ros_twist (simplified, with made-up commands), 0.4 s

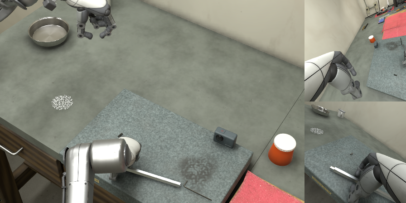R 626 43 58, -11 6 -99, 56 83 -1, 15, tips 16 29 122, 18 73 123, 7 47 80, -11 43 72. L 605 295 312, 0 0 -100, -100 0 0, 7, tips 17 -34 122, 18 -68 124, 7 -47 80, -11 -44 72. Camera 565 -689 1092, 14 67 -73, 98 -18 2

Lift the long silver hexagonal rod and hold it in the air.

right_twist: {linear: {x: 0.001, y: 0.000, z: -0.005}, angular: {x: 0.00, y: 0.00, z: 0.00}}
right_gripper: {position: 0.015}
right_thumb: {thumb_x: 0.000, thumb_y: 0.000, thumb_z: 0.000}
right_index: {index_x: 0.000, index_y: 0.000, index_z: 0.000}
right_middle: {middle_x: 0.000, middle_y: 0.000, middle_z: 0.000}
right_ring: {ring_x: 0.000, ring_y: 0.000, ring_z: 0.000}
left_twist: {linear: {x: 0.000, y: 0.000, z: 0.000}, angular: {x: 0.00, y: 0.00, z: 0.00}}
left_gripper: {position: 0.007}
left_thumb: {thumb_x: 0.000, thumb_y: 0.000, thumb_z: 0.000}
left_index: {index_x: 0.000, index_y: 0.000, index_z: 0.000}
left_middle: {middle_x: 0.000, middle_y: 0.000, middle_z: 0.000}
left_ring: {ring_x: 0.000, ring_y: 0.000, ring_z: 0.000}
